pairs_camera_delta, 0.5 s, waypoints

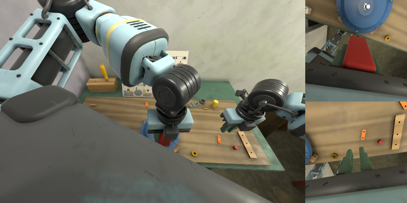R 310 117 456, -1 64 77, 100 -2 2, 17. L 39 118 357, -3 70 72, 100 -2 6, 42. Base. Camera 573, 0 -64 -77

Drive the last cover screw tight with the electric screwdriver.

R: position x=+0 y=-1 z=+1 rotation rx=-0.1 ry=+0.0 rz=+0.0 | L: position x=+0 y=+5 z=+10 rotation rx=+1.0 ry=+0.2 rz=-0.2 grip=-10 | base forward=+0 left=+0 turn_left=+0.0
